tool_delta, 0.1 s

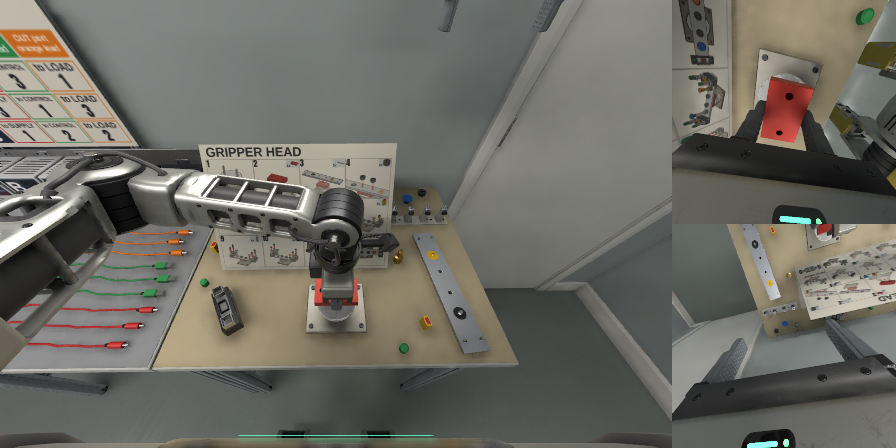R 198 41 375, 0 100 0, -100 0 0, 110. L 1 419 193, -2 100 0, 1 0 -100, 49. Base. Head 0 49. Camera 1360, 0 75 66, 100 0 0

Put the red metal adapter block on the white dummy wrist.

L500500515500500500490 B500500500 E500500
